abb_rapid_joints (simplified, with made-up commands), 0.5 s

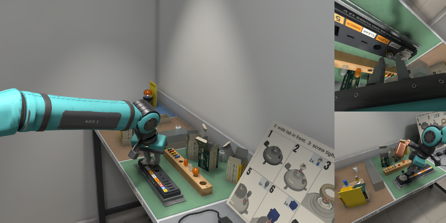R joints -28 -14 121 16 52 -38, 499 285 64, 23 37 -90, -85 53 0, 23. Camera 287 -698 636, 24 90 -36, 97 -25 2
MoveAbsJ [-27.5,-14.4,120.7,16.5,52.3,-38.3], v10, fine, tool0;
g_MoveTo 23.5;

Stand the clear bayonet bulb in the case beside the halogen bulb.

MoveAbsJ [-27.5,-14.2,121.3,16.6,51.6,-38.6], v20, fine, tool0;
g_MoveTo 20.3;
